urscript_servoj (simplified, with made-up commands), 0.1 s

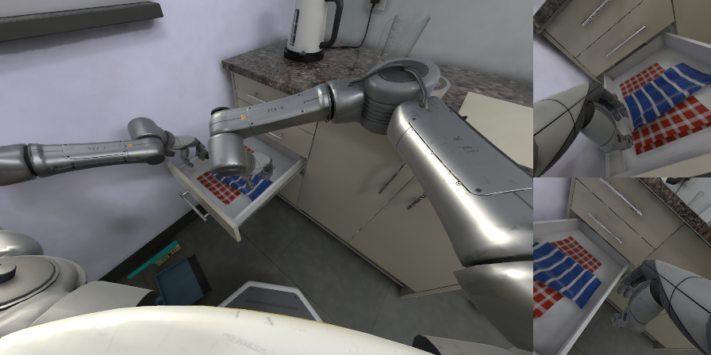R joints 96 15 -86 97 -116 99 -52, 498 96 686, 0 0 -100, 89 -45 0, 40, tips 14 23 134, 25 79 136, 7 79 135, -12 79 131. L joints 46 80 -68 112 59 -33 29, 623 379 615, 1 -1 -100, -89 45 -2, 37, tips 14 -24 134, 25 -77 136, 7 -78 135, -11 -78 131. Torso joints 463. Base. Camera 131 13 1157, 63 8 -77, 13 -99 0
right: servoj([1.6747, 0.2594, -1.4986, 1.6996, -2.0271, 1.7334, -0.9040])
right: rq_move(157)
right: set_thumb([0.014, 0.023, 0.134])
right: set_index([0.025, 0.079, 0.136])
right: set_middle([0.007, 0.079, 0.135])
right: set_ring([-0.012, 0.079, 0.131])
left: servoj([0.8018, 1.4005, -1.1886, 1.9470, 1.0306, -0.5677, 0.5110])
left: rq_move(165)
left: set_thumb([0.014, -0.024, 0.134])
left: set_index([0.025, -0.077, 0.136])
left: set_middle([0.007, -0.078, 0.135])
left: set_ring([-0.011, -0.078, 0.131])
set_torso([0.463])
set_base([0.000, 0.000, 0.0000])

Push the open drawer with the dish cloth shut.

right: rq_move(156)
right: set_index([0.025, 0.079, 0.135])
left: servoj([0.7100, 1.4922, -1.1695, 2.0469, 0.9797, -0.4685, 0.5117])
left: rq_move(208)
left: set_thumb([0.016, -0.034, 0.134])
left: set_index([0.025, -0.067, 0.136])
left: set_middle([0.007, -0.068, 0.135])
left: set_ring([-0.011, -0.068, 0.131])
set_base([0.000, 0.000, 0.0001])
